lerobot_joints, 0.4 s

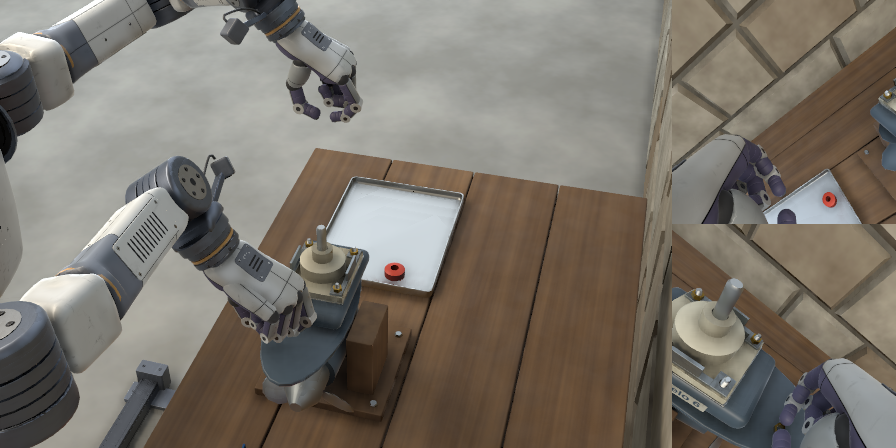R joints 107 21 -100 113 -114 85 -80, 507 -6 190, 0 0 -100, 100 -10 0, 0, tips 18 36 106, 19 56 108, 7 45 63, -10 43 56, -22 42 51. L joints 93 72 -66 118 79 -84 39, 502 314 288, 0 0 -100, -100 10 0, 5, tips 18 -33 106, 18 -61 107, 6 -43 74, -10 -40 66, -21 -39 60. Torso joints 600. Base. Camera 767 -799 1012, -18 76 -62, 98 20 -3
{"right_j1.pos": 107.4, "right_j2.pos": 20.7, "right_j3.pos": -100.2, "right_j4.pos": 113.2, "right_j5.pos": -113.5, "right_j6.pos": 85.4, "right_j7.pos": -79.9, "right_grip.pos": 0, "right_thumb_x.pos": 18.2, "right_thumb_y.pos": 35.6, "right_thumb_z.pos": 106.5, "right_index_x.pos": 19.0, "right_index_y.pos": 55.7, "right_index_z.pos": 108.5, "right_middle_x.pos": 6.6, "right_middle_y.pos": 44.9, "right_middle_z.pos": 62.8, "right_ring_x.pos": -9.9, "right_ring_y.pos": 42.9, "right_ring_z.pos": 55.9, "right_little_x.pos": -21.6, "right_little_y.pos": 41.7, "right_little_z.pos": 50.8, "left_j1.pos": 92.6, "left_j2.pos": 72.4, "left_j3.pos": -66.0, "left_j4.pos": 117.6, "left_j5.pos": 79.5, "left_j6.pos": -84.5, "left_j7.pos": 38.7, "left_grip.pos": 5, "left_thumb_x.pos": 17.6, "left_thumb_y.pos": -32.6, "left_thumb_z.pos": 106.3, "left_index_x.pos": 18.2, "left_index_y.pos": -61.1, "left_index_z.pos": 107.4, "left_middle_x.pos": 6.2, "left_middle_y.pos": -43.5, "left_middle_z.pos": 74.4, "left_ring_x.pos": -9.7, "left_ring_y.pos": -40.4, "left_ring_z.pos": 66.1, "left_little_x.pos": -21.1, "left_little_y.pos": -39.3, "left_little_z.pos": 59.8, "t1.pos": 600.4, "forward.pos": 0.0, "left.pos": 0.0, "turn_left.pos": 0.0}

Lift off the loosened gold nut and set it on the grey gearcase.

{"right_j1.pos": 106.2, "right_j2.pos": 20.5, "right_j3.pos": -101.2, "right_j4.pos": 113.4, "right_j5.pos": -115.0, "right_j6.pos": 85.0, "right_j7.pos": -78.7, "right_grip.pos": 0, "right_thumb_x.pos": 18.5, "right_thumb_y.pos": 40.6, "right_thumb_z.pos": 103.8, "right_index_x.pos": 19.8, "right_index_y.pos": 50.6, "right_index_z.pos": 105.7, "right_middle_x.pos": 6.6, "right_middle_y.pos": 44.4, "right_middle_z.pos": 63.0, "right_ring_x.pos": -10.0, "right_ring_y.pos": 43.1, "right_ring_z.pos": 55.7, "right_little_x.pos": -21.2, "right_little_y.pos": 41.8, "right_little_z.pos": 50.7, "left_j1.pos": 92.6, "left_j2.pos": 72.4, "left_j3.pos": -66.0, "left_j4.pos": 117.6, "left_j5.pos": 79.5, "left_j6.pos": -84.5, "left_j7.pos": 38.8, "left_grip.pos": 5, "left_thumb_x.pos": 17.2, "left_thumb_y.pos": -32.1, "left_thumb_z.pos": 106.1, "left_index_x.pos": 18.1, "left_index_y.pos": -61.3, "left_index_z.pos": 107.5, "left_middle_x.pos": 6.0, "left_middle_y.pos": -43.6, "left_middle_z.pos": 74.2, "left_ring_x.pos": -9.8, "left_ring_y.pos": -40.6, "left_ring_z.pos": 66.4, "left_little_x.pos": -20.9, "left_little_y.pos": -39.3, "left_little_z.pos": 60.0, "t1.pos": 600.4, "forward.pos": 0.0, "left.pos": 0.1, "turn_left.pos": 0.0}
